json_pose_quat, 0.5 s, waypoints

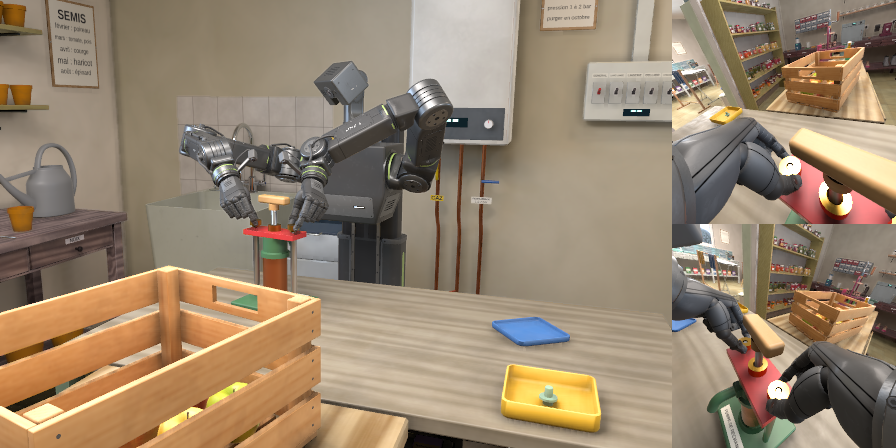R 565 -20 1042, -23 44 -87, 87 49 2, 12, tips 13 20 105, 13 52 106, 6 38 52, -8 35 47, -18 35 42. L 570 89 1042, 39 -30 -87, -64 -77 -2, 12, tips 14 -21 104, 13 -52 105, 5 -38 52, -8 -34 48, -18 -34 44. Base. Camera 1690 729 1302, -88 -43 -20, -43 90 1
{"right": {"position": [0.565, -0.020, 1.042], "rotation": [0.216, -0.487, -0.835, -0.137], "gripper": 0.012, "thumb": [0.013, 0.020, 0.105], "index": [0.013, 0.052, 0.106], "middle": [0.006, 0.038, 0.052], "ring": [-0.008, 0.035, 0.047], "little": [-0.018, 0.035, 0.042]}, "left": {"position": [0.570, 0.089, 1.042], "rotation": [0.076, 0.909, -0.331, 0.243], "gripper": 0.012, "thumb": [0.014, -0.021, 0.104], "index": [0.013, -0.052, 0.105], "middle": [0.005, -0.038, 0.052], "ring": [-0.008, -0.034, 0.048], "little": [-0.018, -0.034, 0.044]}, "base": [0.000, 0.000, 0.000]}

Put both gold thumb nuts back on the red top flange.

{"right": {"position": [0.561, -0.022, 1.042], "rotation": [0.148, -0.763, -0.592, -0.211], "gripper": 0.000, "thumb": [0.014, 0.033, 0.101], "index": [0.015, 0.037, 0.101], "ring": [-0.009, 0.036, 0.047]}, "left": {"position": [0.570, 0.090, 1.041], "rotation": [0.164, 0.718, -0.648, 0.195], "gripper": 0.000, "thumb": [0.014, -0.036, 0.100], "index": [0.015, -0.038, 0.101], "little": [-0.017, -0.034, 0.044]}}
